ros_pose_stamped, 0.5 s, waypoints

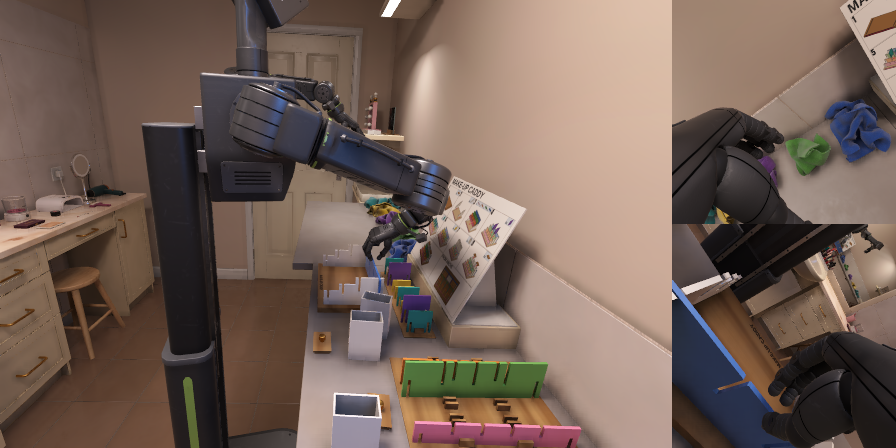R 394 88 114, -4 30 -95, -99 14 9, 13, tips 12 27 104, 20 52 105, 5 52 105, -9 34 52, -19 34 46. L 388 418 417, 0 0 -100, -100 0 0, 81, tips 13 10 103, 18 -89 104, 3 -89 105, -11 -90 102, -24 -88 86. Base. Camera 56 -761 497, 23 93 -30, 97 -23 4
right_pose: {position: {x: 0.3944, y: 0.0883, z: 0.1136}, orientation: {x: -0.643, y: 0.751, z: 0.130, w: 0.083}}
right_gripper: {position: 0.0127}
right_thumb: {thumb_x: 0.0120, thumb_y: 0.0268, thumb_z: 0.1043}
right_index: {index_x: 0.0198, index_y: 0.0519, index_z: 0.1049}
right_middle: {middle_x: 0.0051, middle_y: 0.0522, middle_z: 0.1053}
right_ring: {ring_x: -0.0088, ring_y: 0.0342, ring_z: 0.0517}
right_little: {little_x: -0.0187, little_y: 0.0336, little_z: 0.0463}
left_pose: {position: {x: 0.3876, y: 0.4179, z: 0.4166}, orientation: {x: 0.707, y: -0.707, z: 0.001, w: 0.002}}
left_gripper: {position: 0.0806}
left_thumb: {thumb_x: 0.0126, thumb_y: 0.0103, thumb_z: 0.1033}
left_index: {index_x: 0.0178, index_y: -0.0890, index_z: 0.1043}
left_middle: {middle_x: 0.0033, middle_y: -0.0895, middle_z: 0.1053}
left_ring: {ring_x: -0.0106, ring_y: -0.0901, ring_z: 0.1021}
left_little: {little_x: -0.0237, little_y: -0.0878, little_z: 0.0858}
base: {forward: 0.0000, left: 0.0000, turn_left: 0.000}

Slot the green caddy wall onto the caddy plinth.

right_pose: {position: {x: 0.4159, y: -0.0743, z: 0.1370}, orientation: {x: -0.396, y: 0.908, z: 0.092, w: 0.097}}
right_thumb: {thumb_x: 0.0128, thumb_y: 0.0268, thumb_z: 0.1044}
right_index: {index_x: 0.0201, index_y: 0.0518, index_z: 0.1049}
right_middle: {middle_x: 0.0050, middle_y: 0.0526, middle_z: 0.1055}
right_ring: {ring_x: -0.0087, ring_y: 0.0342, ring_z: 0.0552}
right_little: {little_x: -0.0183, little_y: 0.0334, little_z: 0.0493}
left_pose: {position: {x: 0.3878, y: 0.4169, z: 0.4169}, orientation: {x: 0.707, y: -0.707, z: 0.000, w: 0.002}}
